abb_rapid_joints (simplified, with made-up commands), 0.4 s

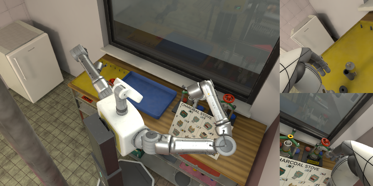R joints 82 66 -40 116 -103 101 -117, 533 -177 1255, 0 0 -100, 100 0 0, 104, tips 9 -10 133, 25 112 135, 6 113 135, -11 113 131. L joints 26 115 -95 109 42 -41 146, 232 810 905, 0 0 -100, 20 -98 0, 43, tips 14 -21 134, 25 -80 136, 7 -81 135, -11 -43 71. Torso joints 773. Base. Camera -335 -732 2407, 39 55 -74, 81 -58 -1
T_ROB_R: MoveAbsJ [81.8,66.0,-40.4,116.0,-103.5,100.6,-117.1], v10, fine, tool0;
T_ROB_R: g_MoveTo 103.7;
T_ROB_R: Set_thumb [8.8,-10.0,133.1];
T_ROB_R: Set_index [24.9,112.3,134.9];
T_ROB_R: Set_middle [6.5,112.7,135.3];
T_ROB_R: Set_ring [-11.3,113.1,131.3];
T_ROB_L: MoveAbsJ [26.3,114.8,-95.3,108.6,42.3,-41.1,146.3], v10, fine, tool0;
T_ROB_L: g_MoveTo 43.1;
T_ROB_L: Set_thumb [13.7,-21.1,134.1];
T_ROB_L: Set_index [25.5,-80.1,135.5];
T_ROB_L: Set_middle [7.2,-80.7,135.3];
T_ROB_L: Set_ring [-10.9,-43.3,71.5];
Set_torso [773.0];
Set_base [0.0,0.0,0.0];

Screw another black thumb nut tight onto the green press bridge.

T_ROB_R: Set_thumb [8.8,-9.9,133.1];
T_ROB_R: Set_middle [6.5,112.7,135.4];
T_ROB_R: Set_ring [-11.4,113.0,131.4];
T_ROB_L: MoveAbsJ [23.3,106.7,-96.9,102.2,36.7,-39.4,153.4], v200, fine, tool0;
T_ROB_L: g_MoveTo 43.2;
T_ROB_L: Set_thumb [13.5,-21.5,134.1];
T_ROB_L: Set_middle [7.1,-80.0,135.3];
T_ROB_L: Set_ring [-11.0,-43.1,70.8];
